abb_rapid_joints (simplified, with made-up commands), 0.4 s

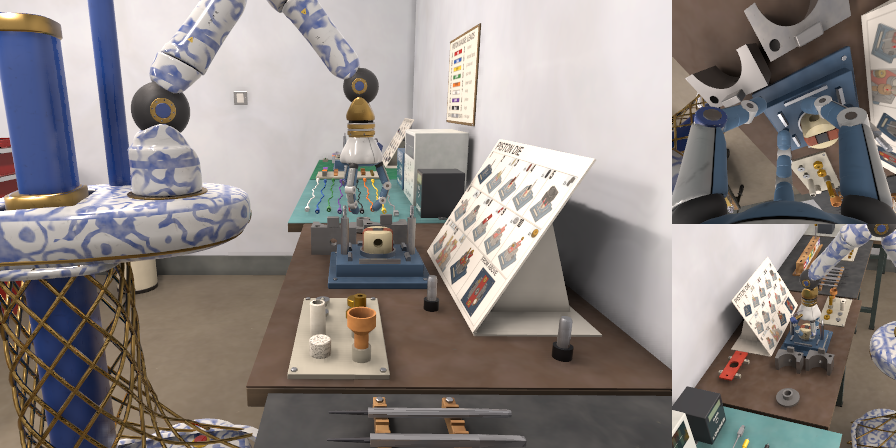R joints -11 29 -21 116 16 37 50, 468 -48 126, 1 0 -100, 33 -94 1, 46, tips 0 -31 147, 26 15 147, -27 16 147. Torso joints 571. Base. Camera 179 -1050 337, 22 95 -24, 97 -23 -1
MoveAbsJ [-10.8,28.5,-20.9,116.3,16.4,37.2,49.7], v10, fine, tool0;
g_MoveTo 45.8;
Set_thumb [0.0,-31.2,146.7];
Set_index [26.4,15.2,146.9];
Set_middle [-26.8,15.7,146.6];
Set_torso [571.3];
Set_base [0.0,0.0,0.0];

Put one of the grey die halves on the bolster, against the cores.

MoveAbsJ [-22.1,26.9,-27.6,124.6,22.6,33.3,78.3], v150, fine, tool0;
g_MoveTo 45.7;
Set_thumb [0.0,-31.4,146.7];
Set_index [26.5,15.2,146.8];
Set_middle [-26.8,16.2,146.3];
Set_base [-0.2,-0.1,0.0];
